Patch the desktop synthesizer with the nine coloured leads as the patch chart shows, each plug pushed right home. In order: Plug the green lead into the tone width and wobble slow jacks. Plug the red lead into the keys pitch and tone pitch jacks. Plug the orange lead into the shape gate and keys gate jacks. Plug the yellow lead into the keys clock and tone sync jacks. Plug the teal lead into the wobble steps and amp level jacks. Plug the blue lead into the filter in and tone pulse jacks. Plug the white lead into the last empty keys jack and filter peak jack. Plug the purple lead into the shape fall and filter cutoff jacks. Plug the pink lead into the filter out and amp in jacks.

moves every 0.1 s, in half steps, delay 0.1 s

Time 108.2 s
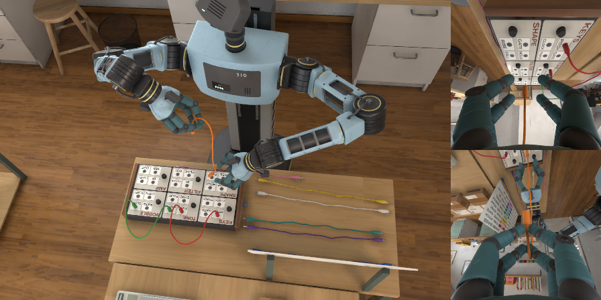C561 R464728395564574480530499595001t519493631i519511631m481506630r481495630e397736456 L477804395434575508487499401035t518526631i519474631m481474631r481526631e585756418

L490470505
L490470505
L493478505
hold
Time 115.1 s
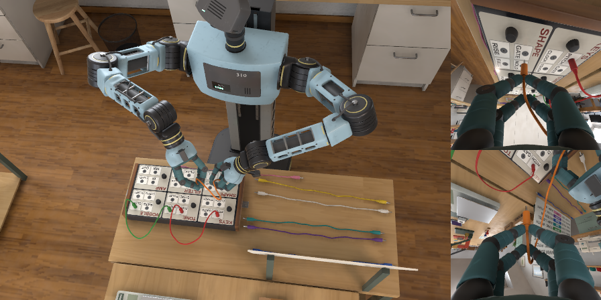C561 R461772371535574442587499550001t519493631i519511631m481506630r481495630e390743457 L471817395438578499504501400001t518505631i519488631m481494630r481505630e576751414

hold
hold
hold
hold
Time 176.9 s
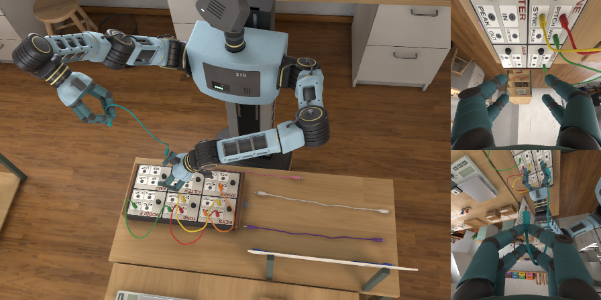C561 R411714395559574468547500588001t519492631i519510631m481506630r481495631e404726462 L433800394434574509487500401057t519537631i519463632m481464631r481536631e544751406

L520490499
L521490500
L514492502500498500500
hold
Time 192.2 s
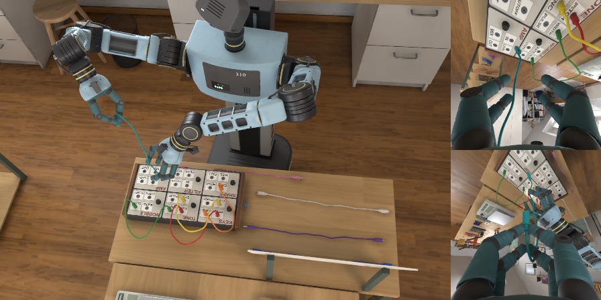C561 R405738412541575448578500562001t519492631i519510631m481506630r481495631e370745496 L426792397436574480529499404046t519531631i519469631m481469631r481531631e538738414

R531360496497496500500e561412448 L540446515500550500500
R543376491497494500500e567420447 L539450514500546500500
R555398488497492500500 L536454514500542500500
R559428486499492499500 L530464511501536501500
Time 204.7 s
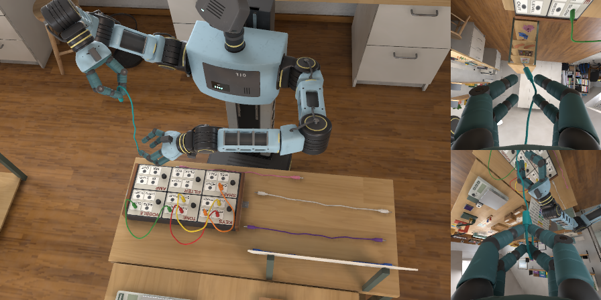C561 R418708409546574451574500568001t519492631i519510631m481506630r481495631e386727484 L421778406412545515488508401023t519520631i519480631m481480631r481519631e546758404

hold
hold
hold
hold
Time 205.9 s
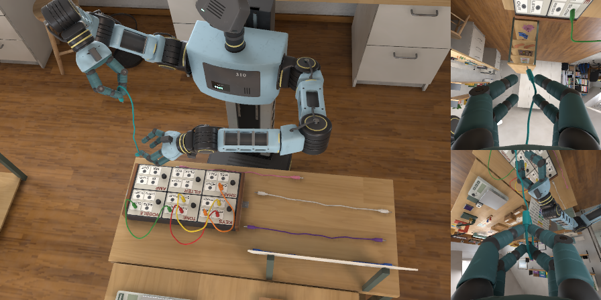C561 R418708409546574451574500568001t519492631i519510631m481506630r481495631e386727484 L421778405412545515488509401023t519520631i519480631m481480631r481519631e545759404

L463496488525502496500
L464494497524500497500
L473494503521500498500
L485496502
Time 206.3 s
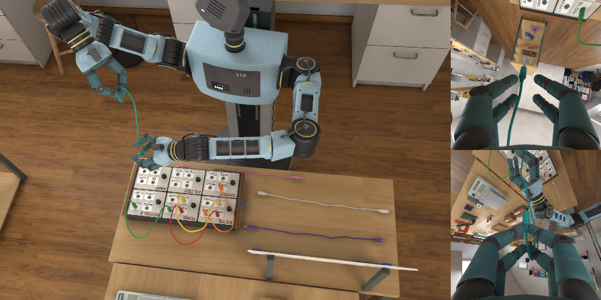C561 R418708409546574451574500568001t519492631i519510631m481506630r481495631e386727484 L414778403414545523487524404023t519520631i519480631m481480631r481519631e536764404

hold
hold
L503498503
hold
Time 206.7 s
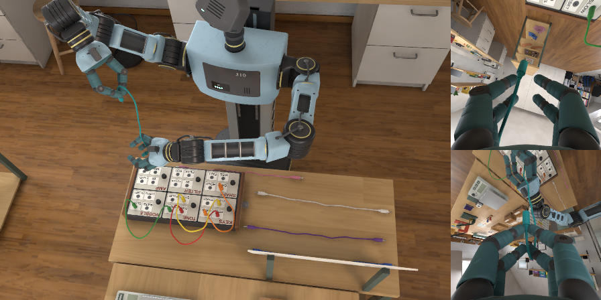C561 R418708409546574451574500568001t519492631i519510631m481506630r481495631e386727484 L412777403414544525487528405023t519520631i519480631m481480631r481519631e534764404

hold
hold
hold
hold
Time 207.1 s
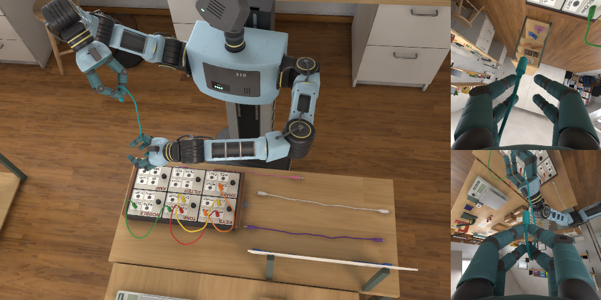C561 R418708409546574451574500568001t519492631i519510631m481506630r481495631e386727484 L412777403414544525487528405023t519520631i519480631m481480631r481519631e534764404

hold
hold
hold
hold
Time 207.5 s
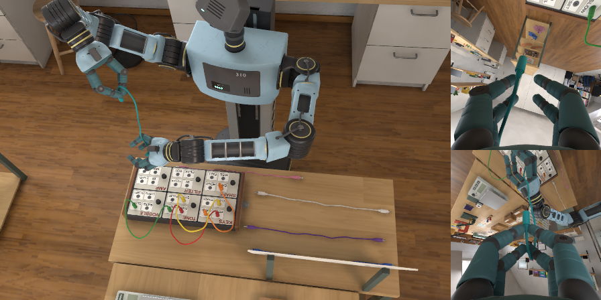C561 R418708409546574451574500568001t519492631i519510631m481506630r481495631e386727484 L412777403414544525487528405023t519520631i519480631m481480631r481519631e534764404

L512498508496498504500
L519498515489498509500
L531500517481496515500
L536500517477498520500
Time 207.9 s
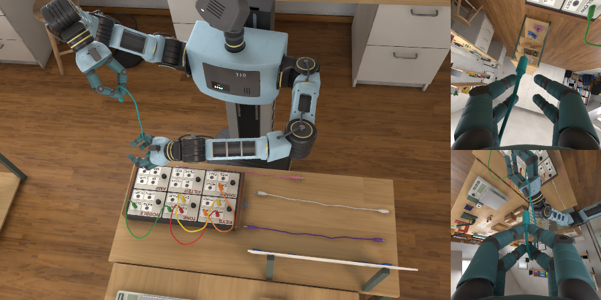C561 R418708409546574451574500568001t519492631i519510631m481506630r481495631e386727484 L413777404413543523487526404023t519520631i519480631m481480631r481519631e536764403

L539500511474498522500
L537498507476498521500
L531500504478498518500
L526500504482498514500
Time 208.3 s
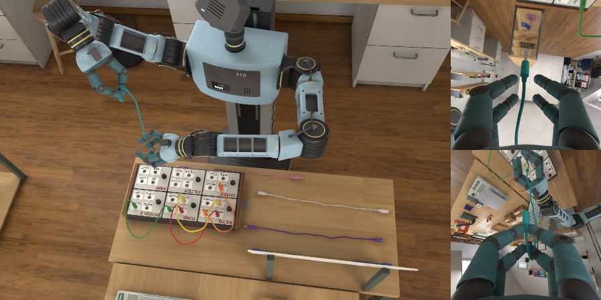C561 R418708409546574451574500568001t519492631i519510631m481506630r481495631e386727484 L419777405408536516487511401023t519520631i519480631m481480631r481519631e546764403

hold
hold
hold
hold
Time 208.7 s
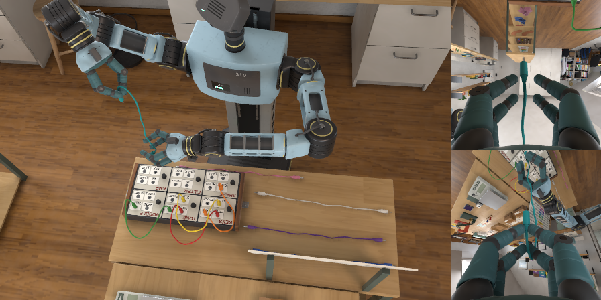C561 R418708409546574451574500568001t519492631i519510631m481506630r481495631e386727484 L421777405406531513488502401023t519520631i519480631m481480631r481519631e550763403

L503498503
hold
hold
hold
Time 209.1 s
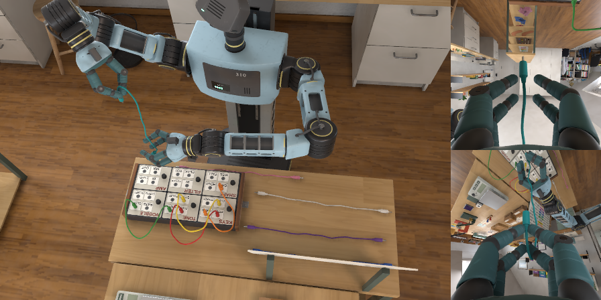C561 R418708409546574451574500568001t519492631i519510631m481506630r481495631e386727484 L421777405406531513487502401023t519520631i519480631m481480631r481519631e550763403

hold
hold
hold
hold
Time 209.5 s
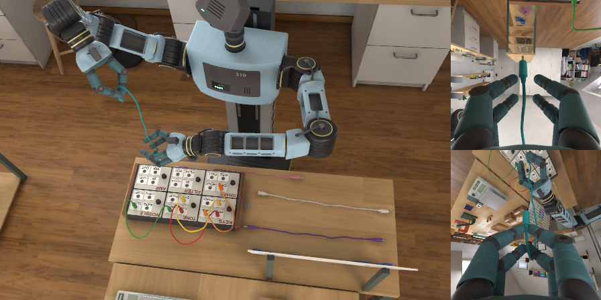C561 R418708409546574451574500568001t519492631i519510631m481506630r481495631e386727484 L422777405406531513487503401023t519520631i519480631m481480631r481519631e550763403

hold
hold
hold
hold
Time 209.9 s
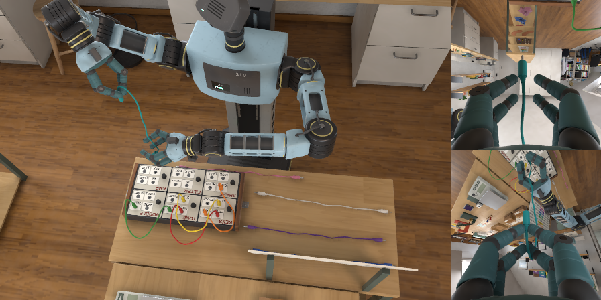C561 R418708409546574451574500568001t519492631i519510631m481506630r481495631e386727484 L422777405406531513487503401023t519520631i519480631m481480631r481519631e550763403

hold
hold
hold
hold
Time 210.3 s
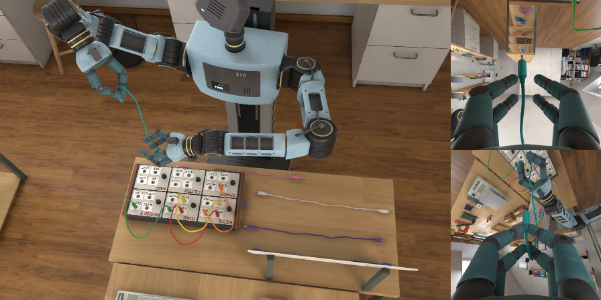C561 R418708409546574451574500568001t519492631i519510631m481506630r481495631e386727484 L422777405406531513487503401023t519520631i519480631m481480631r481519631e550763403

L516500504497500500500
L527500506
L536500508496500499500
L534500507496500499500
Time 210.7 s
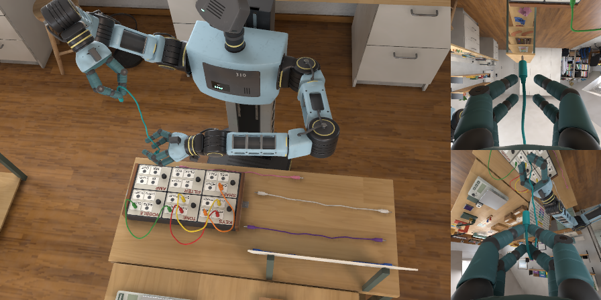C561 R418708409546574451574500568001t519492631i519510631m481506630r481495631e386727484 L424777406406531512488502401023t519520631i519480631m481480631r481519631e552763403

L526500504
hold
hold
hold
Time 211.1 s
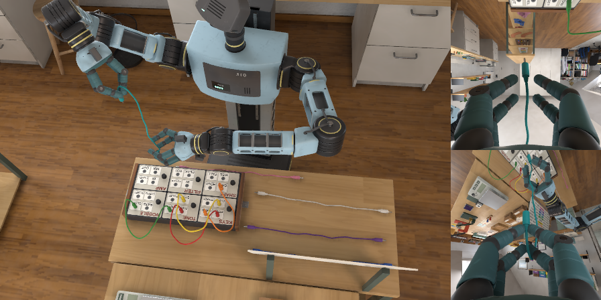C561 R418708409546574451574500568001t519492631i519510631m481506630r481495631e386727484 L427778406406532512488500401023t519520631i519480631m481480631r481519631e556762404

L504498504500502500500t500495500i500504500m500504500r500496500
L507498504
Lt500495500m500504500r500496500
Lt500495500i500504500m500504500r500496500
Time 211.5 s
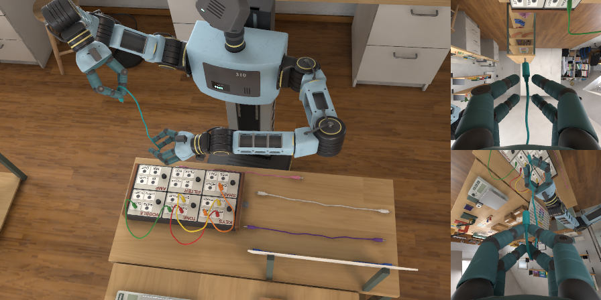C561 R418708409546574451574500568001t519492631i519510631m481506630r481495631e386727484 L428778406406532512487500401016t519516631i519483631m481483631r481517631e556762404

Lt500495500i500504500m500504500r500496500
Lt500495500m500504500r500496500
Lt500495500i500504500m500504500r500496500
Lt500495500i500504500m500504500r500496500
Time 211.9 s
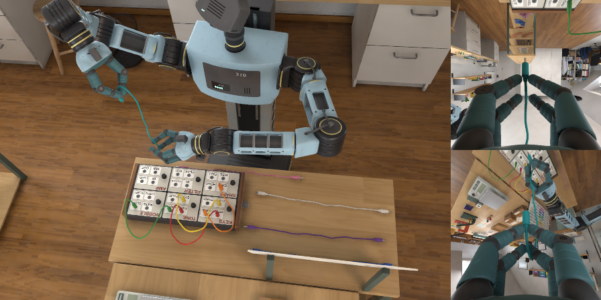C561 R418708409546574451574500568001t519492631i519510631m481506630r481495631e386727484 L428778406406532513487500401006t519509631i519487631m481488631r481512631e556763404

Lt500495500m500504500r500496500
Lt500501500i500499500m500504500r500496500
Lm500504500r500496500
Lm500504500r500496500
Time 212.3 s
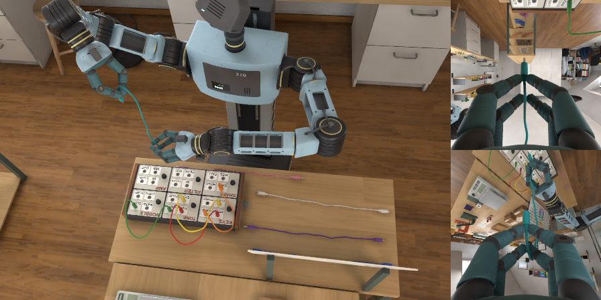C561 R418708409546574451574500568001t519492631i519510631m481506630r481495631e386727484 L428778406406532513487500401005t519508632i519487631m481492631r481508631e556763404

Lt500496499i500504499m500502499r500498499
Lt500492498i500509497m500506497r500494497
Lt500490496i500513495m500511494r500489494
Lt500490495i500514494m500512494r500488494
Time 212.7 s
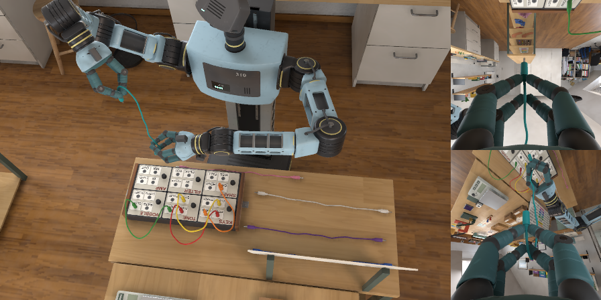C561 R418708409546574451574500568001t519492631i519510631m481506630r481495631e386727484 L428778406406532513487500401003t519507631i519488631m481493631r481506631e556763404

Lt500491496
hold
hold
R496522504 L494504497500494494500
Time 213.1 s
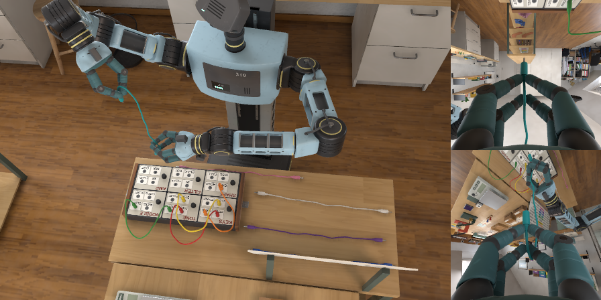C561 R418708409546574451574500568001t519492631i519510631m481506630r481495631e386727484 L428778406406532513487500401002t519506631i519488631m481494630r481505630e556763404

R490546505500502500500 L485510489501488487500
R480578507e446548535 L474518479500482479500
R473600508500504500500e438560544 L466524472503476473500
R469618510e437572548 L460530466504470469500
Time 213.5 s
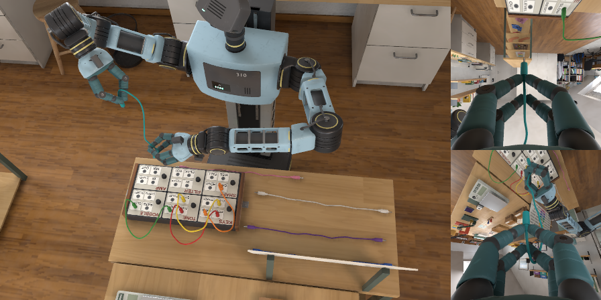C561 R416716409545574450574500567001t519492631i519510631m481506630r481495631e382731486 L425780404408539507493501400002t519506631i519488631m481494630r481505630e553757405

R468628511500504500500e440580548 L459530462504466466500e418414536
R468634511e446584548 L457530458503464464500
R468636511501504501500 L457530458503464464500
R469636510 L457532458504464463500
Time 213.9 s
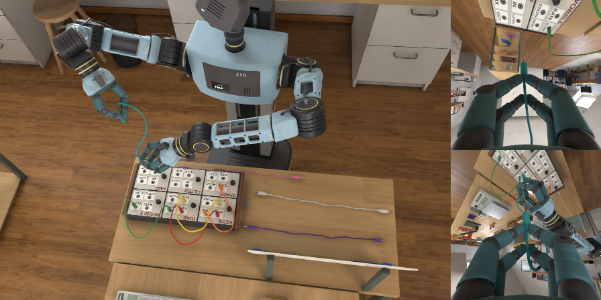C561 R410740410544574449576500565001t519492631i519510631m481506630r481495631e369747497 L417786396419558491514504401002t519506631i519488631m481494630r481505630e537743411

R469634510501504501500 L456534460504464463500
R469634510 L459538462503466467500
R469636510501504501500 L463548469501472472500
R469636510 L475562480500478479500
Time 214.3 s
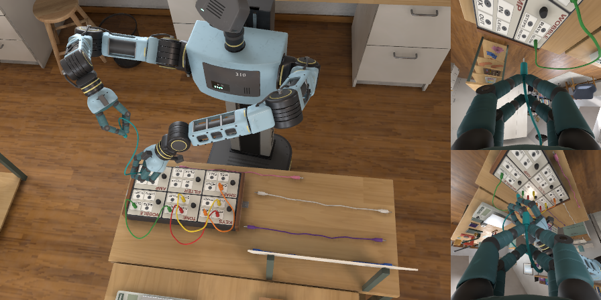C561 R405760411543574448577500564001t519492631i519510631m481506630r481495631e365758502 L411792390432571480530502405002t519506631i519488631m481494630r481505630e525741415

R471632511501504501500 L485578487499486486500
R472624510 L495592493501492493500
R475612510501504501500 L500598497500496497500
R479592508 L503588500
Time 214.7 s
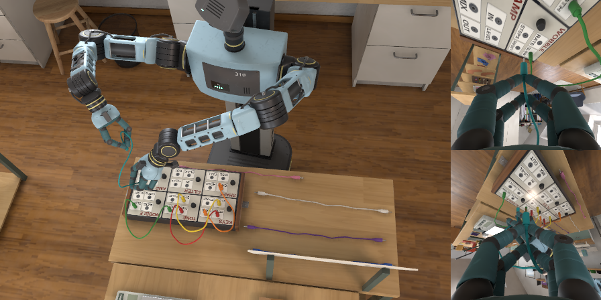C561 R400782413542574447578500562001t519492631i519510631m481506630r481495631e364770510 L408805387440576476538500407002t519506631i519488631m481494630r481505630e515745417

R483570506 L503572503
R490542505500502500500 L503544503
hold
hold
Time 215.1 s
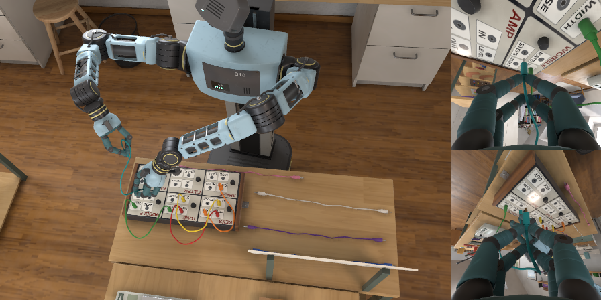C561 R396794413541574447579500561001t519492631i519510631m481506630r481495631e364776515 L408817387441576475538500408002t519506631i519488631m481494630r481505630e512750417

hold
hold
L503504503501500496500
L503508503501500493500
L504514501501500493500
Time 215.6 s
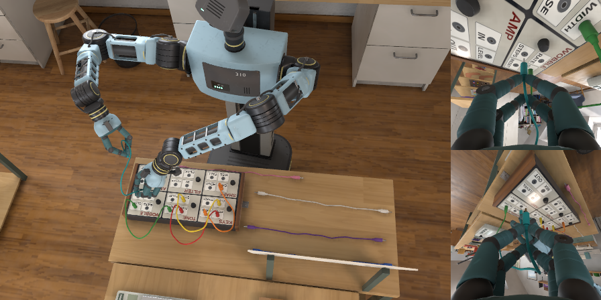C561 R397794413541574447579500561001t519492631i519510631m481506630r481495631e364776515 L408817387441577475538500408002t519506631i519488631m481494630r481505630e512750417

L503514500
L503510500
hold
hold
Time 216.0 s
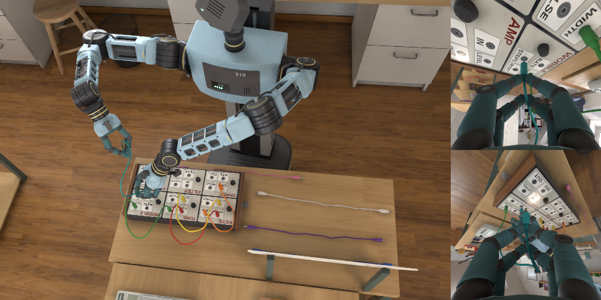C561 R396794413541574447579500561001t519492631i519510631m481506630r481495631e364776515 L408820387443579476538499408002t519506631i519488631m481494630r481505630e511752416

L503500503
hold
hold
L503506503
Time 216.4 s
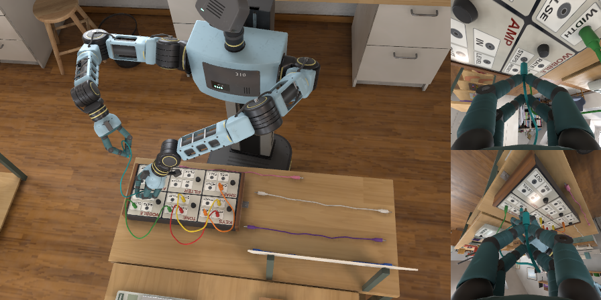C561 R397794413541574447579500561001t519492631i519510631m481506630r481495631e364776515 L408820387443579476538499408002t519506631i519488631m481494630r481505630e510752417

L501514501
L501520501
L501526501e494522495
L500526500e495526493
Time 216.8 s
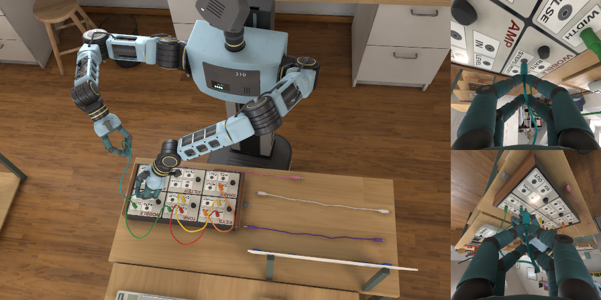C561 R397794413541574447579500561001t519492631i519510631m481506630r481495631e364776515 L408821387443579476538499408002t519506631i519488631m481494630r481505630e510752416

L500528500e497528492
L500526500
hold
hold
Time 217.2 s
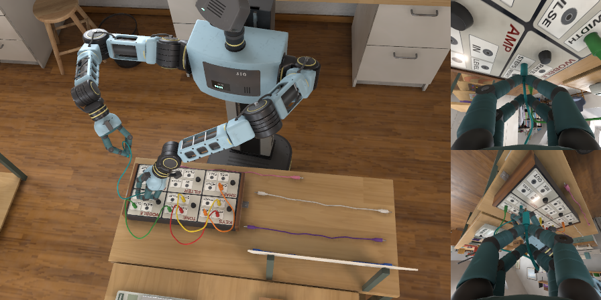C561 R397793413541574447579500561001t519492631i519510631m481506630r481495631e364776515 L408823387443579476538499408001t518506631i519488630m481494630r481505630e510755415

hold
hold
hold
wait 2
L501506501t501494497i500511496m500508496r500492496
